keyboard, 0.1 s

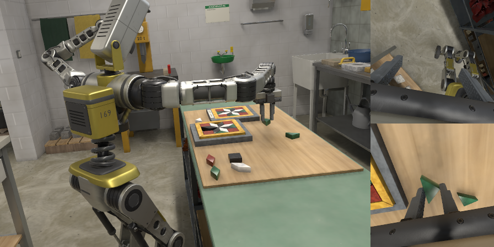R 325 421 1301, 1 100 0, 99 -1 11, 29. L -398 189 1569, 0 100 0, 77 0 -64, 110. Base. Camera 1368, -2 31 95, 100 8 0

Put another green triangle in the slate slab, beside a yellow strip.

R> a21 r2 w3 x10
